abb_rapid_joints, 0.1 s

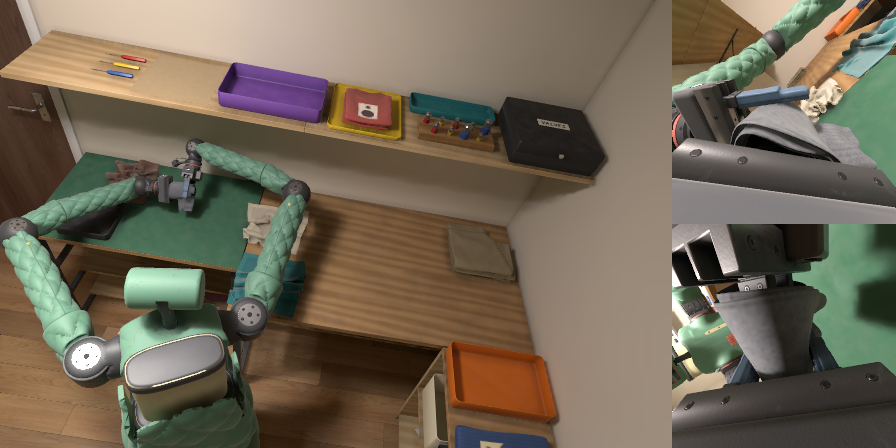R joints 108 39 -105 86 152 -101 -13, 748 -157 154, -67 37 -65, 57 -31 -76, 51. L joints 102 23 -109 86 -155 -61 -172, 760 -164 167, -48 -87 9, -43 15 -89, 9. Torso joints 407. Base. Camera -683 -39 1547, 58 -36 -73, -38 -91 15
T_ROB_R: MoveAbsJ [108.2,39.1,-104.7,85.5,151.9,-101.4,-12.8], vmax, fine, tool0;
T_ROB_R: g_MoveTo 51.0;
T_ROB_L: MoveAbsJ [101.6,23.1,-109.0,86.3,-154.9,-61.2,-172.1], vmax, fine, tool0;
T_ROB_L: g_MoveTo 9.3;
Set_torso [406.8];
Set_base [0.0,0.0,0.0];

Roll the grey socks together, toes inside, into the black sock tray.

T_ROB_R: MoveAbsJ [108.2,39.2,-104.7,85.6,152.1,-101.5,-12.8], vmax, fine, tool0;
T_ROB_R: g_MoveTo 49.6;
T_ROB_L: MoveAbsJ [101.5,23.6,-109.1,85.8,-155.3,-61.9,-172.1], vmax, fine, tool0;
T_ROB_L: g_MoveTo 10.1;
